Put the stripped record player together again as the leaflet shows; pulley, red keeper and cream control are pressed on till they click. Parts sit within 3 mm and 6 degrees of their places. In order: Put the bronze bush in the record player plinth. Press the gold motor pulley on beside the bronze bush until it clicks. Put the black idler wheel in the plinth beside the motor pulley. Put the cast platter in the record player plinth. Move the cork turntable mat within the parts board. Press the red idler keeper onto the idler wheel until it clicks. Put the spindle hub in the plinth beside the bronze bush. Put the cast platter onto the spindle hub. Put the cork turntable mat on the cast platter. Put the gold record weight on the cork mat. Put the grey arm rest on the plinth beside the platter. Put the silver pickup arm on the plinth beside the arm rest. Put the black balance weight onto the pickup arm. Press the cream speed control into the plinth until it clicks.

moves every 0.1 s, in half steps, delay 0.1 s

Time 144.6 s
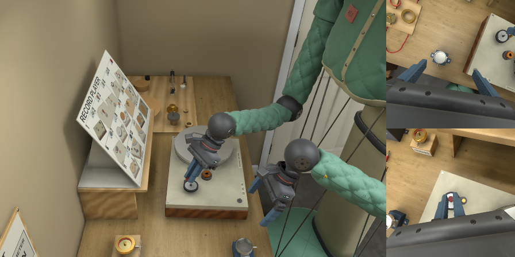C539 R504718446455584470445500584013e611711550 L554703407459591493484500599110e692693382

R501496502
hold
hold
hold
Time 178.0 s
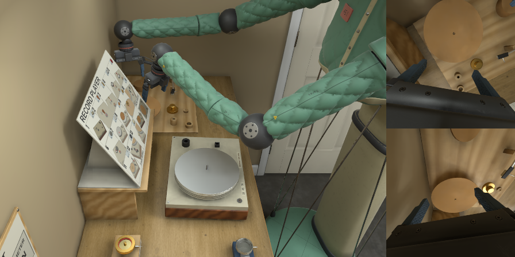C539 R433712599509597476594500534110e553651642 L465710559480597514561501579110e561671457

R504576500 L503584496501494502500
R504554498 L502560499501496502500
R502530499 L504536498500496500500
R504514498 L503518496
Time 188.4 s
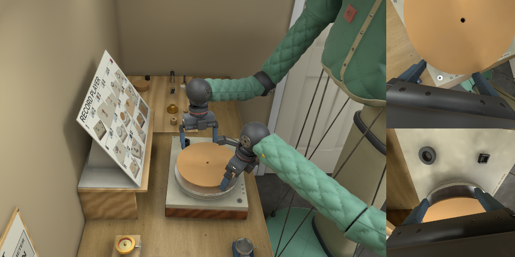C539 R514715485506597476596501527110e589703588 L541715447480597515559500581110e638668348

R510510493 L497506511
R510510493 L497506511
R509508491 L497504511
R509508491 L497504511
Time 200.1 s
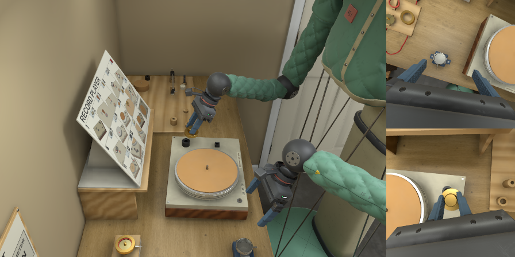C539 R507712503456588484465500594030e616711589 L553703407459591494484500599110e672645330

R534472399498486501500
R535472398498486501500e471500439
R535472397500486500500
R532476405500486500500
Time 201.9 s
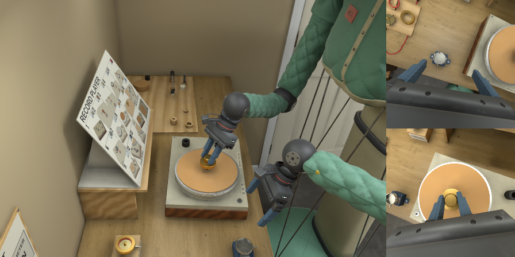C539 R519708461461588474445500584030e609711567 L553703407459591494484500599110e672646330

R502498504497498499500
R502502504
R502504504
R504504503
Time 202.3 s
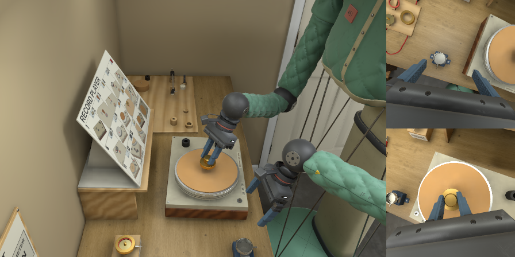C539 R519709461462588473444501583030e610711568 L553703407459591494484500599110e672646330

R503506501
R501506502
R502504504
R504504503
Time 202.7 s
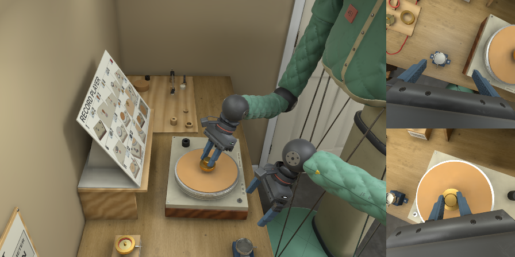C539 R519711461462588473444501583030e611711569 L553703407459591494484500599110e672646330

R504506503
R502504504
R502504504
R504506503500500500510
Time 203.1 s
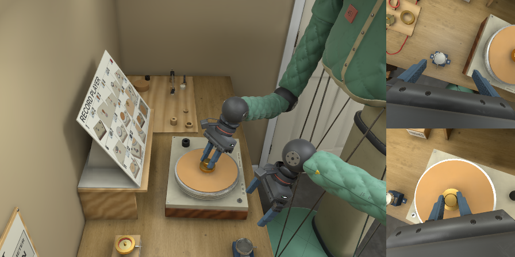C539 R519713461462588473444501583030e611712569 L553703407459591494484500599110e672646330

R504502503500500500507
hold
hold
R501498502
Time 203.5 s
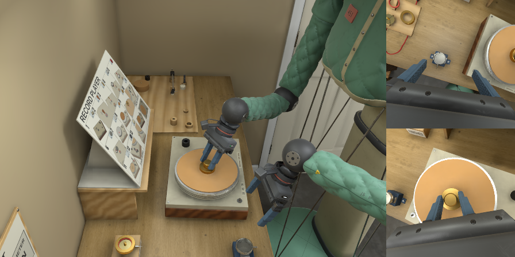C539 R520714461462588473444501583037e612712569 L553703407459591494485500599110e672646330

hold
hold
R502476504
R499456507
R493452530500504500500
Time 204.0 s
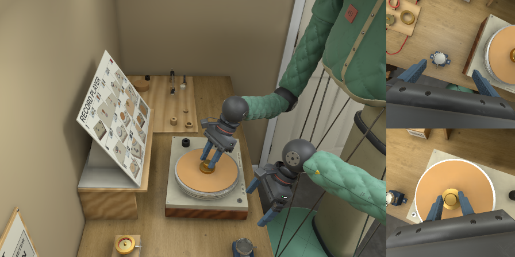C539 R519711461462588473444501583037e611712569 L553703407459591494484500599110e672646330

R484460560502508499500
R475474583500506500500
R473488595500504500500
R471496605500506500500
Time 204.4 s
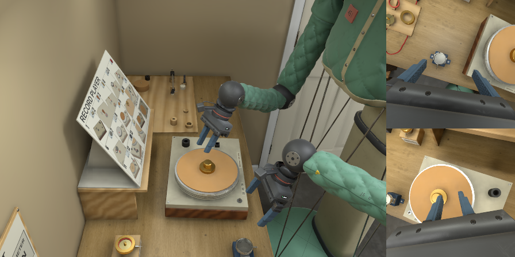C539 R514704478461589475448501585037e609711578 L553703407459591494485500599110e671646330

R472496602500508500500
R472496598501506502500
R470496599501506502500
R471498601500508500500
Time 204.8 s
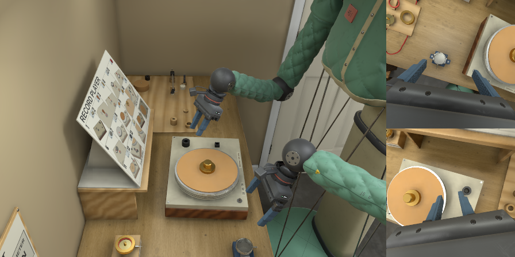C539 R508703497459588477452501588037e611710589 L553703407459591494485500599110e672645330

R471498601500506500500
R471498601500506500500
R473496595500506500500
R476496584
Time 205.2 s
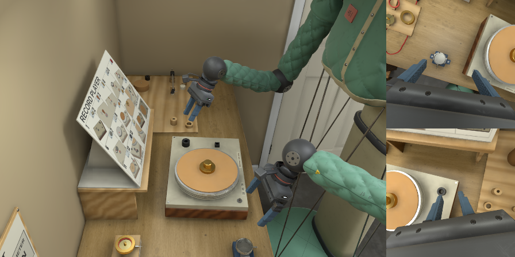C539 R502703519459588479456501590037e613707603 L553703407459591494485500599110e672645330

R481498573501504502500
R488498551501504502500
R492498533500504500500
R496496518
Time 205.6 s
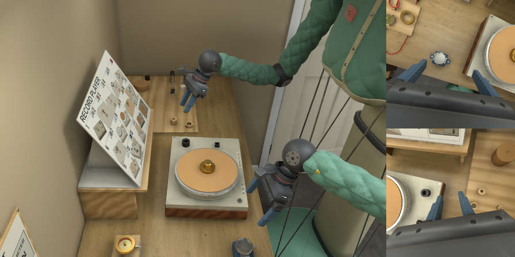C539 R498703532458588480459501591037e614705612 L553703407459591494485500599110e672645330

hold
R501498502
hold
B500500499
B500497489
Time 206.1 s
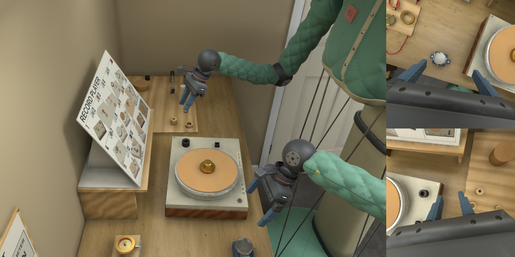C539 R497703533458588480459501591037e614704613 L553703407459591494485500599110e672645330

B499491472
R501500506500500500500 B498487458
B498485451
B498486453
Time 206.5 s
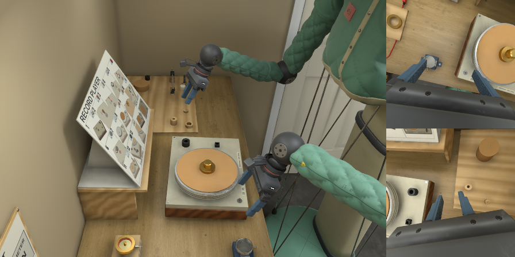C539 R500703554456589485468500595037e627704624 L543703423458591498494500600110e650646336

R503496501 B498489463
B499494481
hold
hold
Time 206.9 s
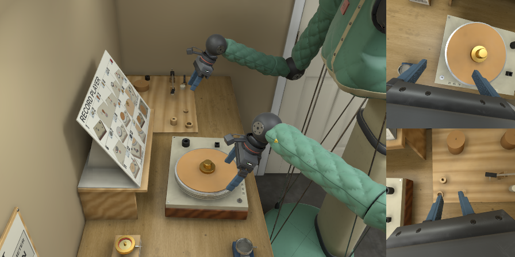C539 R505704574455588488477501597037e634704629 L536703439458591501503500600110e639645340

hold
hold
hold
hold
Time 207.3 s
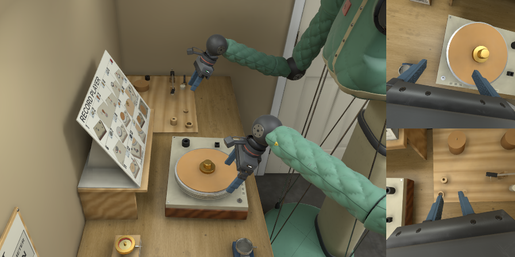C539 R505703572455589489477500597037e634704629 L536703437458591502503500600110e639645341

hold
hold
hold
hold
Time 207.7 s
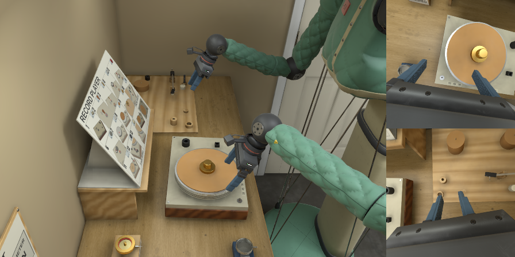C539 R505703573455589489477500597037e634704629 L536703438458591501503500600110e639645341

Re500510474
Re507520447
Re509524430
Re509524427 L502496503
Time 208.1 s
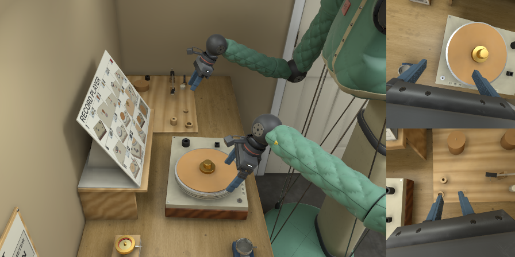C539 R504703573455588489477500597037e635706624 L536703438458591502503500600110e639645341

Re506522427
Re503518426
Re503516426
Re503512426
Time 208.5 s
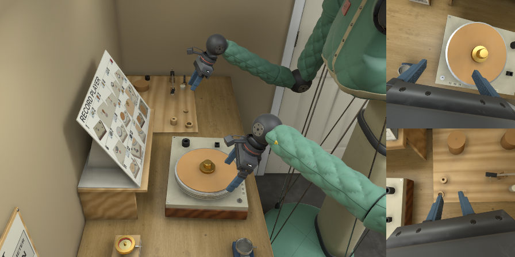C539 R505703573455588489477501597037e638711608 L536703438458591502503500600110e639645341

Re500508444
hold
hold
hold
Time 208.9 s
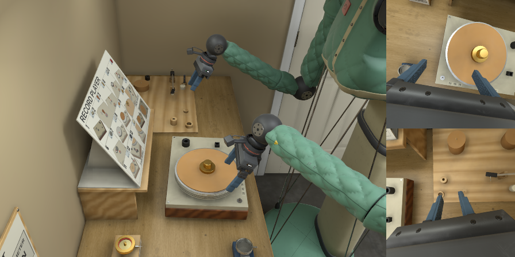C539 R505703573455588489477500597037e640713597 L536703438458591502503500600110e638645341

R502498503
hold
R502498506
R499504531500502500500
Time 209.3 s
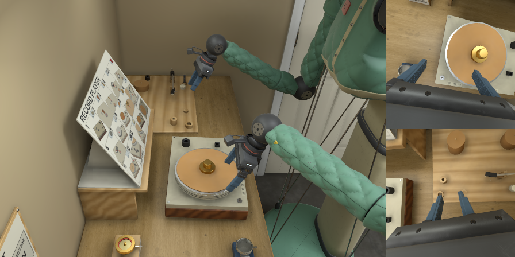C539 R505703573455589489477500597037e640713598 L536703438458591501503500600110e639645341

R495512562500506500500
R490518589500506500500
R489520603500506500500e500494538
R490520607500506500500e501494537
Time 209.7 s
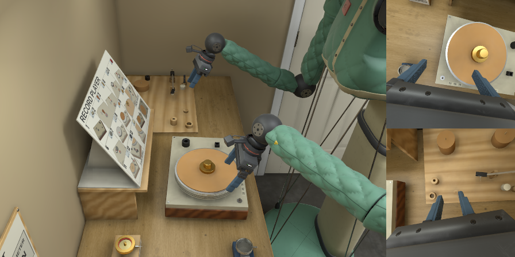C539 R503706585455589490480500598037e641712603 L536703438458591502503500600110e638646341

R488522605500506500500e499492538
R489522610500506500500e498490542
R490522607501508502500
R490522607501508502500
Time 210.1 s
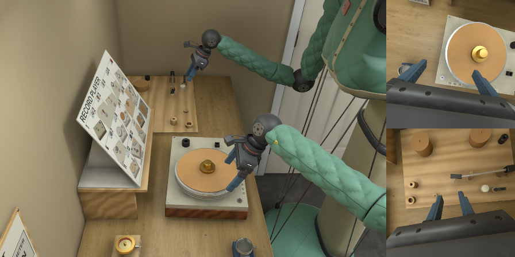C539 R500711608454589492484501599037e642710612 L536703438458591501503500600110e639645341

R488522608500508500500
R490524607500506500500
R490528601500506500500e489488531
R492530585500506500500e489492521
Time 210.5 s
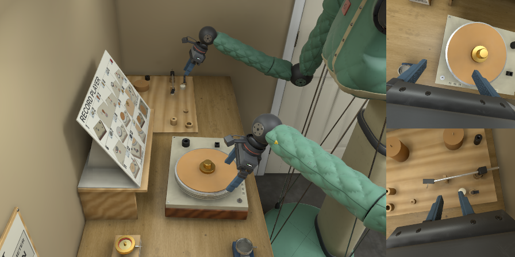C539 R497717632454589495490501599037e642708622 L536703438458591502503500600110e639645341

R493530566501506502500e491494515
R497526538e495498506
R502520519
R502512506500502500500
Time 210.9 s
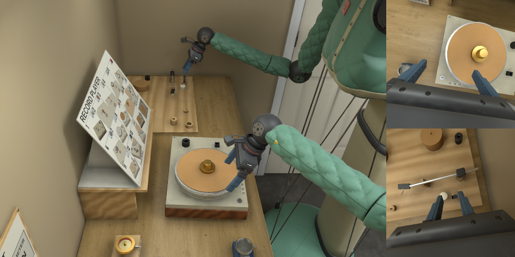C539 R495725647454588497493500600037e642707625 L536703438458591501503500600110e639645340

hold
R501500502
hold
hold
hold
